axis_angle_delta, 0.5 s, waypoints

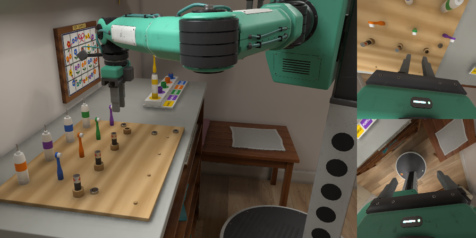R 302 -156 337, 0 0 -100, 0 -100 0, 110. L 444 517 120, 0 0 -100, 37 -93 0, 31. Base. Camera -154 1152 426, 49 -79 -38, -85 -53 2

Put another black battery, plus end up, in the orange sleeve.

right position: 0.0 0.0 0.0; rotation: 1.00 -0.01 -0.04 0.1
left position: -3.1 6.0 -3.0; rotation: 0.82 0.52 0.25 0.2
base: 0.0 0.0 0.0
